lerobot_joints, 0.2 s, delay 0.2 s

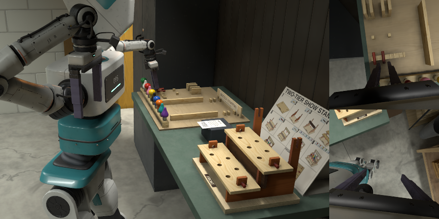R joints 27 119 29 122 150 -115 47, 179 -320 371, 0 0 -100, 0 -100 0, 128. L joints 89 119 -95 61 99 -75 -31, 104 812 60, 18 10 -98, 48 -88 0, 26. Torso joints 392. Base. Camera 626 -1301 786, -20 91 -37, 97 22 2
{"right_j1.pos": 27.2, "right_j2.pos": 119.2, "right_j3.pos": 29.0, "right_j4.pos": 122.1, "right_j5.pos": 149.6, "right_j6.pos": -115.2, "right_j7.pos": 47.4, "right_grip.pos": 100, "left_j1.pos": 89.0, "left_j2.pos": 118.7, "left_j3.pos": -94.9, "left_j4.pos": 60.6, "left_j5.pos": 99.0, "left_j6.pos": -75.2, "left_j7.pos": -30.7, "left_grip.pos": 20, "t1.pos": 391.8, "forward.pos": 0.0, "left.pos": 0.0, "turn_left.pos": 0.0}

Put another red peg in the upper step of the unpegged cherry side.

{"right_j1.pos": 27.2, "right_j2.pos": 119.1, "right_j3.pos": 29.0, "right_j4.pos": 122.1, "right_j5.pos": 149.5, "right_j6.pos": -115.3, "right_j7.pos": 47.4, "right_grip.pos": 100, "left_j1.pos": 91.2, "left_j2.pos": 117.3, "left_j3.pos": -99.8, "left_j4.pos": 59.0, "left_j5.pos": 100.1, "left_j6.pos": -72.2, "left_j7.pos": -32.2, "left_grip.pos": 20, "t1.pos": 391.8, "forward.pos": 0.0, "left.pos": 0.0, "turn_left.pos": 0.0}
